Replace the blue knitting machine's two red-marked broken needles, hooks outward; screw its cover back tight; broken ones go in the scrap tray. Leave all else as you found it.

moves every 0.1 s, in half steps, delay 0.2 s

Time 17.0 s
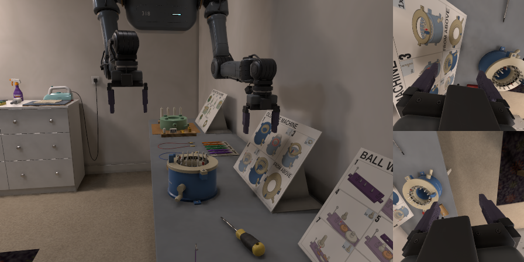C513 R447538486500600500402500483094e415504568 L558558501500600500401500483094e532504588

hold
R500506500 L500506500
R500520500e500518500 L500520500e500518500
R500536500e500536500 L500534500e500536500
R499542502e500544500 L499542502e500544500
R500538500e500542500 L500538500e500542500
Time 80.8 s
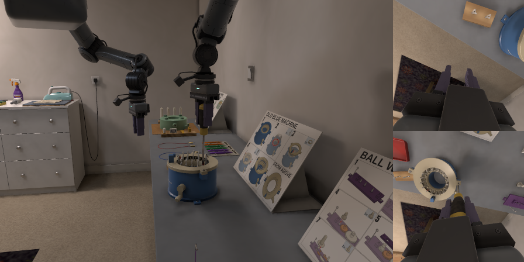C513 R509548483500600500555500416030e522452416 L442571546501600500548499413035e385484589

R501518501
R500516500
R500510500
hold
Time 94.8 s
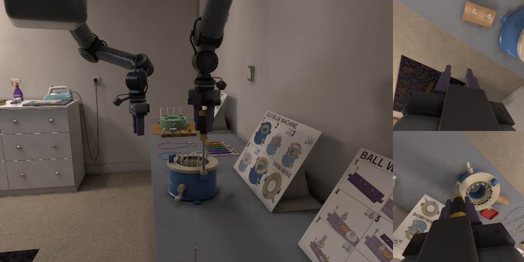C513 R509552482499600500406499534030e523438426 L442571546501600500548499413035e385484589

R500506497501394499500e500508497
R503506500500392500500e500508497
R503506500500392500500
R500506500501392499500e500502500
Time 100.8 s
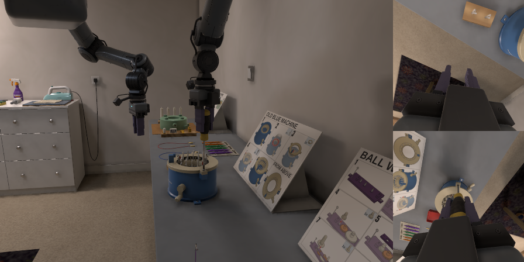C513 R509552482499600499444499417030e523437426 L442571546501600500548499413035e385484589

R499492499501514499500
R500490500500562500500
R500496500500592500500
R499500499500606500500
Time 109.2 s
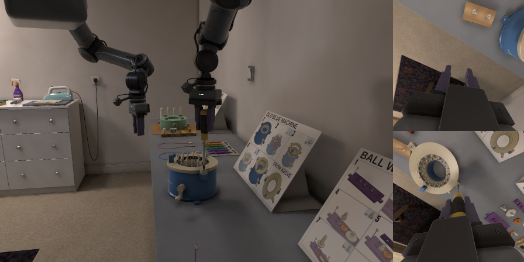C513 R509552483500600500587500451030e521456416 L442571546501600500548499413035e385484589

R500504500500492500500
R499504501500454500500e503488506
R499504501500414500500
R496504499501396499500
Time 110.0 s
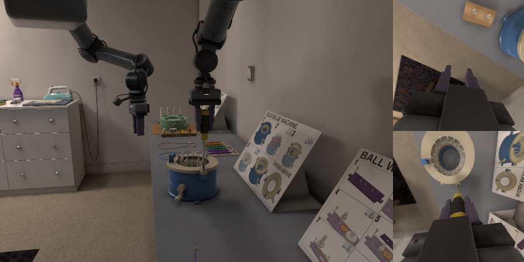C513 R509552483500600500591500542030e522450419 L442571546501600500548499413035e385484589

R499504499500392500500
R499504499500392500500
R499504499500392500500e502476513
R499504499500392500500
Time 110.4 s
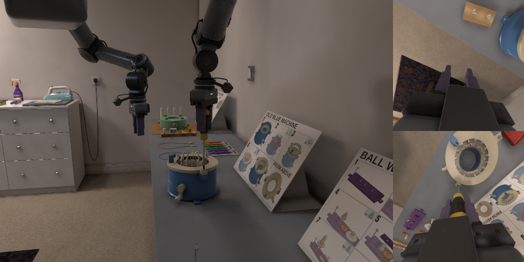C513 R509552483500600500531501595030e523446421 L442571546501600500548499413035e385484589

R501504496501392501500
R500504494503392500500e501472511
R498506496501392499500
R499506499500390497500e498486517
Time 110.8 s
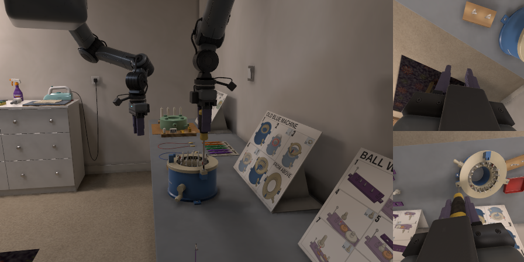C513 R509552482499600500452499588030e523439424 L442571546501600500548499413035e385485589

R501506499500392500500e499498507
R501506499500392500500e500502500 Le499502499
R500506497501392499500e500502497
R500506497501392499500e500508497
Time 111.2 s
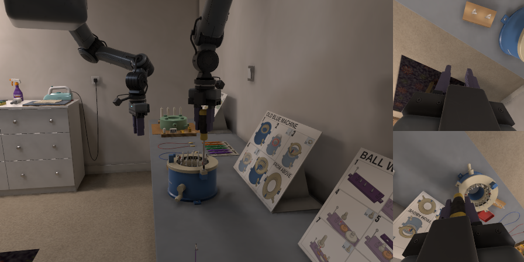C513 R509552482499600500403499525030e523437426 L442571546501600500548499413035e385485589

R503506500500392500500
R503506500500390500500e500506497
R500506500501392499500 Le504496501
R501506499503392500500e500504497
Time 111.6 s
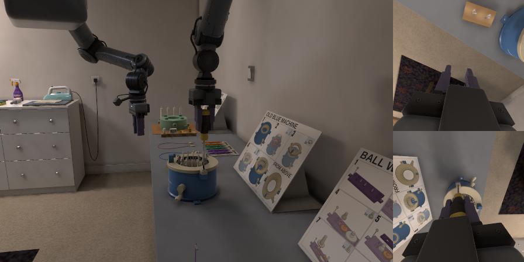C513 R509552482499600499416499446030e523437425 L442571546501600500548500413035e385485589

R503504500501402501500
R500498500501454499500e500500500
R499492499501512499500
R500490500500562500500
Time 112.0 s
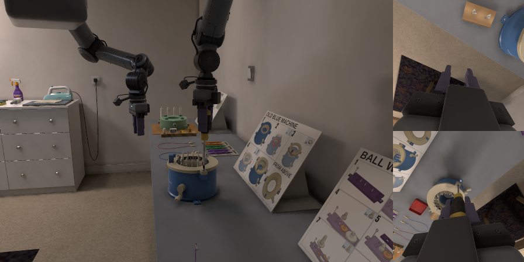C513 R509551482500600500461500408030e523437425 L442571546501600500548499413035e385484589

R500496497500594500500
R499500499500606500500
R497500500500608500500
R499500501499608499500
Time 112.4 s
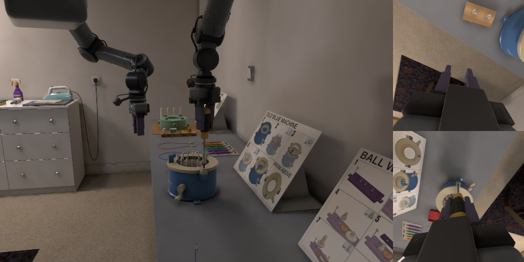C513 R509550482500600500414500448030e523441421 L442571546501600500548499413035e385484589

R499500499500608500500
R499500501500608500500e498520493
R501500501499608501500e499510501
R499500501500608500500
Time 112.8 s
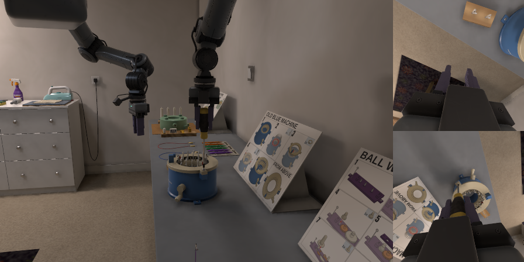C513 R509550482500600500404500529030e523447419 L442571546501600500548499413035e385484589

R500500500500608500500
R500500500500608500500e497518494
R499498504499608499500
R499498501500608500500
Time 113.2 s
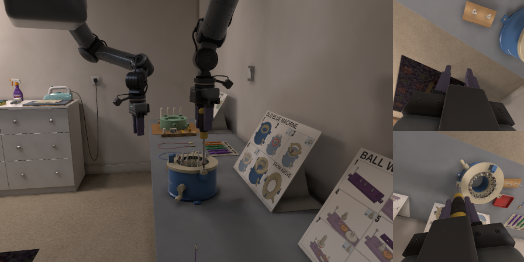C513 R509550482500600500457500590030e522450417 L442571546501600500548499413035e385484589

R499502501500608500500e499508499
R500500500500608500500e500496506
R503498503500608500500
R504500501499608501500e500500503
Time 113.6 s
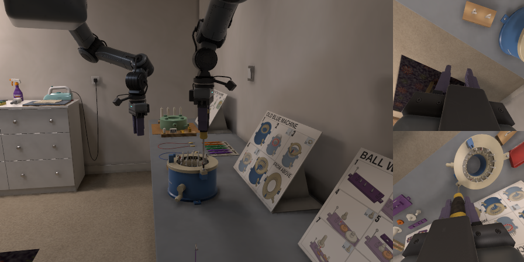C513 R508550483500600500539500592030e522452417 L442571546501600500548499413035e385484589

R501502501499608501500e500498506
R501498501500608500500e499504501
R501500499500608500500e500498500
R501500499500608500500
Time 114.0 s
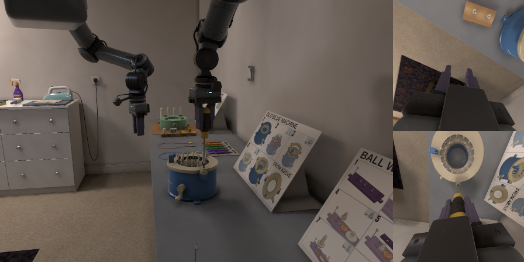C513 R509550483499600500594501533030e521453417 L442571546501600500548500413035e385484589

R501500501500604500500e502492504
R499508499500580500500
R503510500500548500500
R499508499500524500500
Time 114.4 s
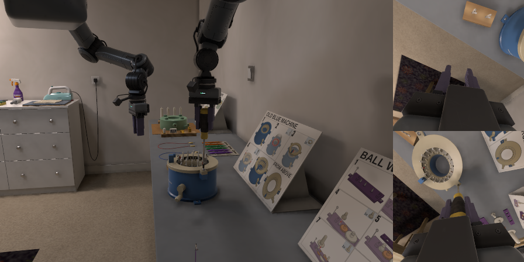C513 R509551483500600500592500461030e522453417 L442571546501600500548499413035e385484589

hold
R500504500
hold
R500504500500492500500
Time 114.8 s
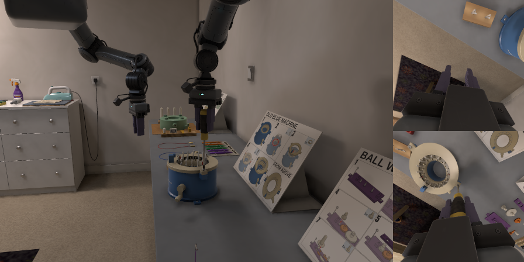C513 R509552483500600500587500451030e521454417 L442571546501600500548499413035e385484589

R499504501500460500500e502490507
R499504501500426500500
R499504501500410500500
R496504499501406499500e503480508
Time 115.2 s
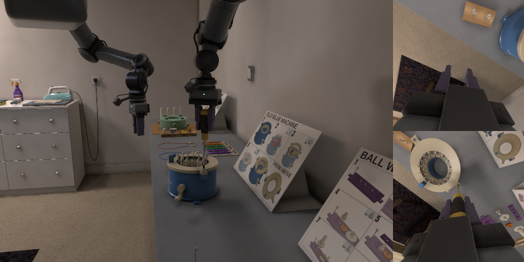C513 R509552483499600499598500478030e522452418 L442571546501600500548499413035e385484589

R497504497503406500500
R497504500500406500500
R497504500500406500500
R499504499500406500500e502478513
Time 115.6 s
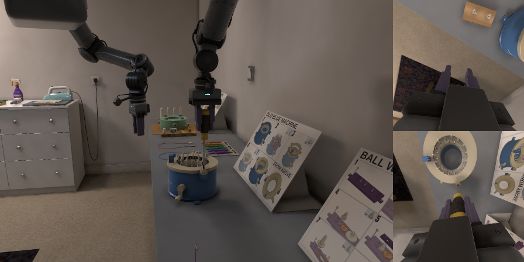C513 R509551483500600500589500546030e522447420 L442571546501600500548499413035e385484589

R499504499500406500500
R499504499500416500500
R500498500500462500500
R500492500500516500500
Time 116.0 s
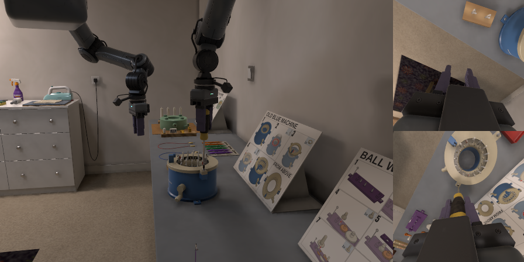C513 R509551483499600500540501592030e523443422 L442571546501600500548499413035e385484589

R501490499500558500500e501500490
R501496499500582500500
R501500501500592500500
R499500501499594499500
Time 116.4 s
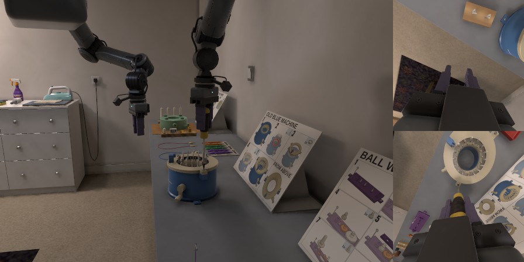C513 R509550483499600500570500572030e523444421 L442571546501600500548499413035e385484589

R501500501499594499500e498518493
R503500500500594500500
R501498499500596500500
R501500499500592500500e497518492
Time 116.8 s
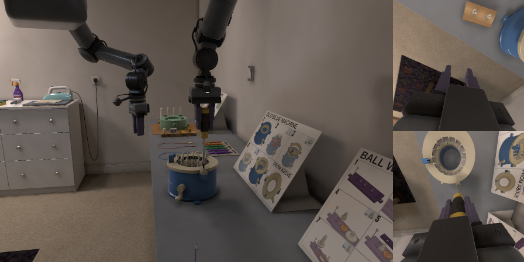C513 R509550483500600500600500507030e522449419 L442571546501600500548499413035e385484589

R501508499500570500500
R500514500500546500500
R499510501500522500500
R500504500500506500500
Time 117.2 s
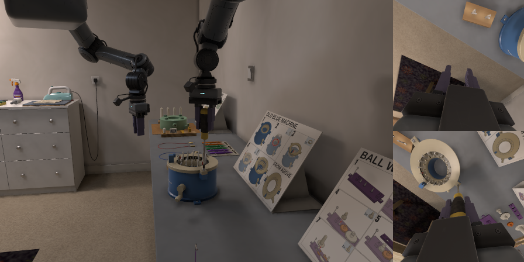C513 R509551483500600500589500454030e521453417 L442571546501600500548499413035e385484589

hold
hold
R499504501500454500500
R497504503500408500500e503482511
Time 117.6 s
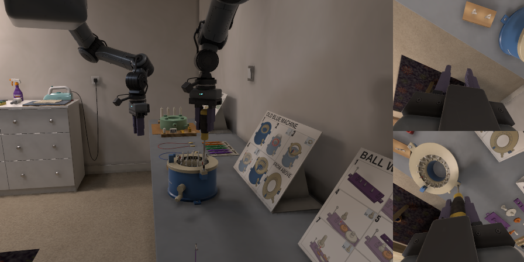C513 R509551483500600500587500451030e521453417 L442571546501600500548499413035e385484589

R497504497503392500500
R497504497503392500500e505472507
R497504500500392500500
R496504502499390499500
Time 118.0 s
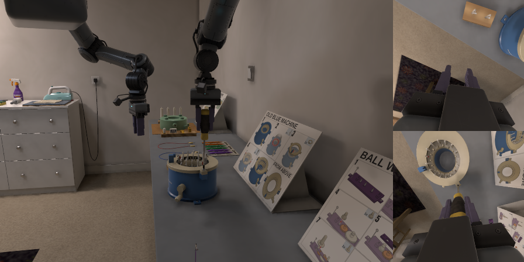C513 R509551483500600500597500523030e522448419 L442571546501600500548499413035e385484589

R497504500500390500500
R500504497501390501500e502474510
R500504497501390501500
R497504497501390499500
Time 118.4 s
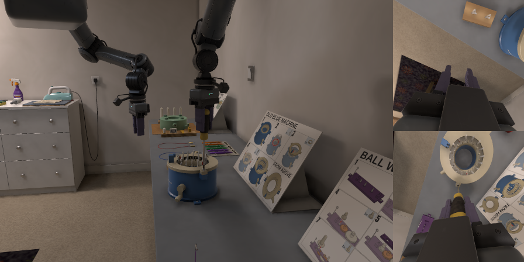C513 R509551483499600500549501587030e523443422 L442571546501600500548499413035e385484589

R496504499500392497500e499472518
R498504496501392499500
R500504497500390500500e499492504
R501504499500390500500e499504504
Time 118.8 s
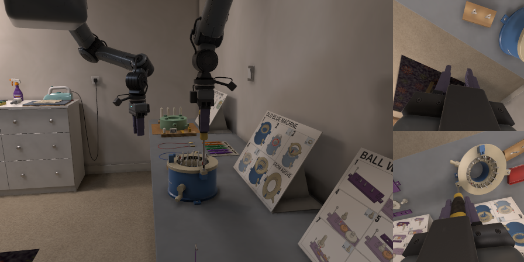C513 R508551483499600500469500595030e523437425 L442571546501600500548500413035e385485589

R501504499500392500500e500502500
R498504496501392499500e500500500
R500504497501390499500e500502497
R503504500500390500500
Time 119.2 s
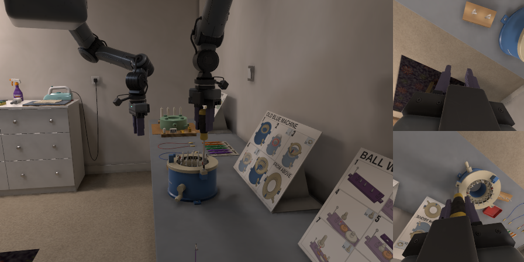C513 R508551482500600500409500542030e523437425 L442571546501600500548499412035e385485589

R503504500500392500500e499502501
R500504497501392499500e500506494
R503504497503390500500e500506497
R501504501500390500500e499500504
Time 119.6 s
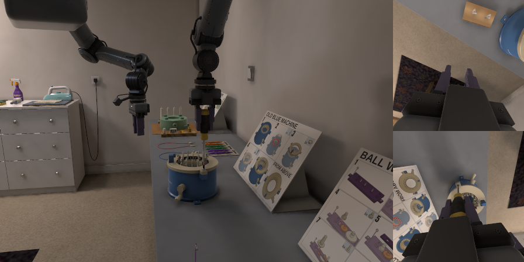C513 R509551482500600500408500462030e523437425 L442571546501600500548499413035e385484589

R501504501500392500500e500504500
R500504500501392499500
R501504499503392500500
R500504503500398500500
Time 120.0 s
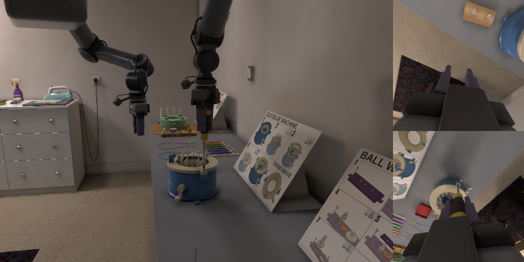C513 R509551482500600500466500406030e523436426 L442571546501600500548499412035e385485589

R501504501500436500500
hold
hold
hold
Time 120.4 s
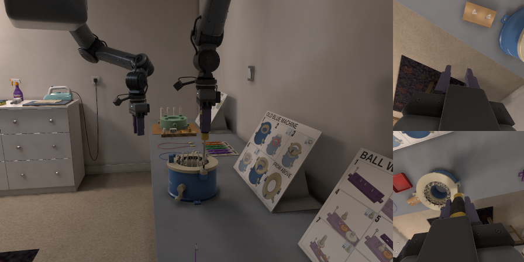C513 R509551482499600500513500401030e522433428 L442571546501600500548499413035e385485589

R500482500
R500458494
R498450466500510500500
R497456432500524500500
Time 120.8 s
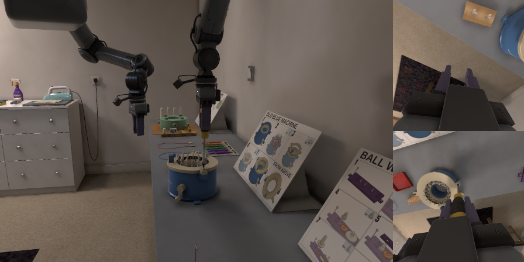C513 R509547482500600500514500401030e522430426 L442571546501600500548499413035e385485589

R494472403500536500500
R495486384499542501500e497500378
R493492377499544501500e486522355
R491494376500544500500e469538347
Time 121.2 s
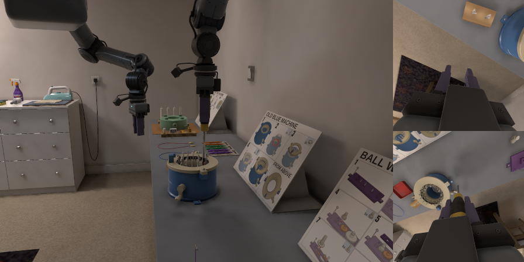C513 R508540462500600500488500401030e523426404 L442571546501600500548499413035e385484589

R492496390500540500500e458536362
R493494407500532500500e455524389
R497494435499524499500e458512421
R499498453499516501500e472508450
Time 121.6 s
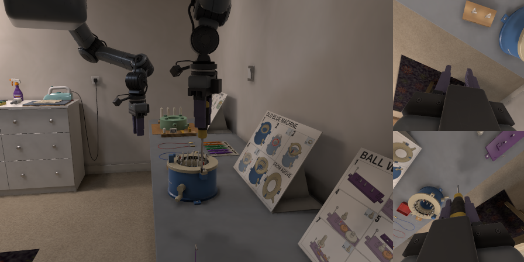C513 R507539438500600501459501409030e514433373 L442571546501600500548499413035e385484589

R502500477499508501500
hold
hold
hold
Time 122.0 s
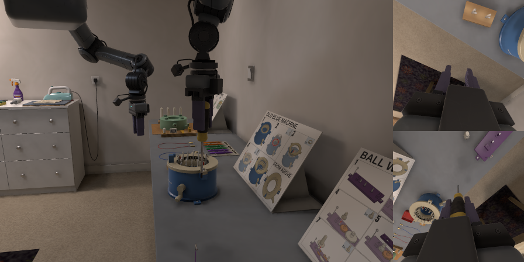C513 R506538431499600500452500412030e510434367 L442571546501600500548499413035e385484589

B500499499
B502494491
B505485475
B507475458
B509466446
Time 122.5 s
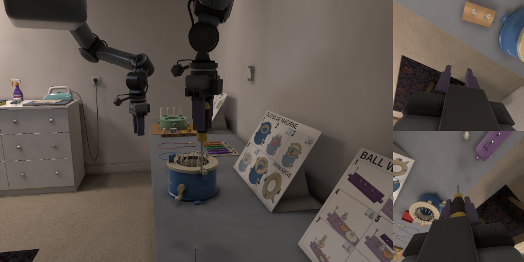C513 R507539429499600500450500413030e509434361 L445571545500600500547500412035e391484588

B510462439
R501498498 B510461437
B510464440
B508469450
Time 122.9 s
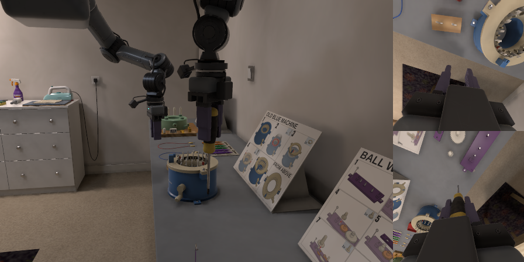C513 R510538399500600500436500423030e500434331 L469571524501600500531499405035e425484575

B506478464
B503489480
hold
hold
